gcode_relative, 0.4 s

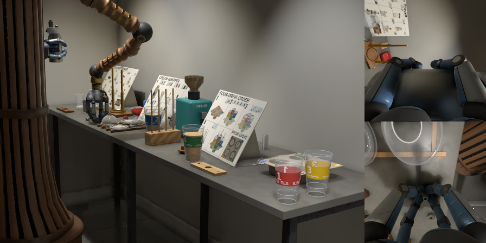R 456 -244 20, 1 0 -100, 4 100 0, 12, tips 0 -15 178, 15 0 178, 0 17 178, -16 0 178. L 567 1 423, 70 -71 1, 50 50 71, 39, tips 0 32 174, 25 2 173, -3 -26 173, -25 -2 172. Base. Camera -2407 -1308 604, 96 19 -19, 20 -98 1

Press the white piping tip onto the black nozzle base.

T1 G91 G1 X-0.4 Y0.0 Z48.2 A0.0 B0.0 C0.0 S0.4
T2 G91 G1 X0.0 Y0.0 Z0.0 A0.0 B0.0 C0.0 S24.3
